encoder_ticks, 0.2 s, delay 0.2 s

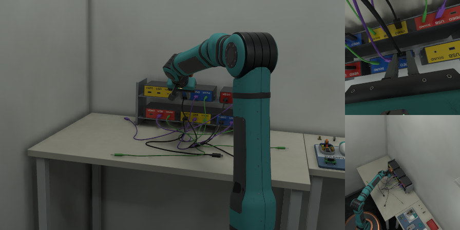R joints -33 4 103 -46 38 63, 760 334 168, 77 -3 -64, 4 100 0, 19. Camera -1082 0 565, 95 20 -25, 21 -98 4
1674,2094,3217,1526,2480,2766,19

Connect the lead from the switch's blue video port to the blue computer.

1683,2105,3201,1547,2478,2737,0
